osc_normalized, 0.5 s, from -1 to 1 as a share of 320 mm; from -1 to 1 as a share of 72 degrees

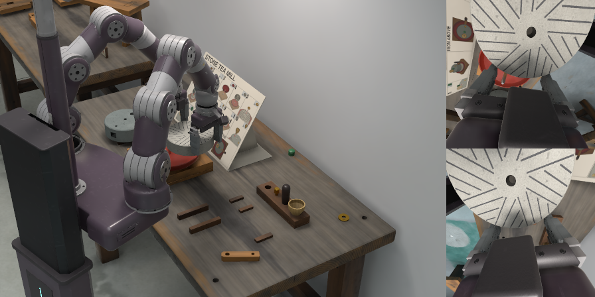R 434 -57 211, 0 1 -100, 100 -1 0, 94. L 438 99 216, -1 -1 -100, -100 1 1, 94. Base. Camera -891 -1303 1395, 62 55 -55, 67 -75 0

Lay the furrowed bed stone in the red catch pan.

[0.000, 0.000, 0.000, 0.000, 0.000, 0.000, -1.00, 0.000, 0.000, 0.000, 0.000, 0.000, 0.000, -1.00, 0.029, -0.003, 0.034]
